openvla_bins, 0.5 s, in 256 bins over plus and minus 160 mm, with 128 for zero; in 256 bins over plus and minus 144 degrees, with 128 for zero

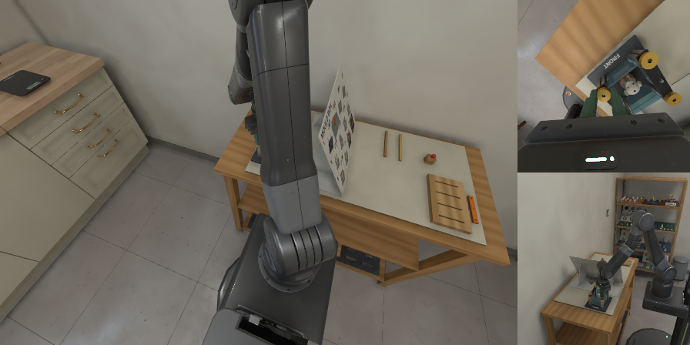R 10 -125 821, 0 57 82, 84 -44 30, 23. Base. Camera 728, 0 -57 -82

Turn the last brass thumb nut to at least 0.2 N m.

128 128 128 128 158 171 1 128 128 128
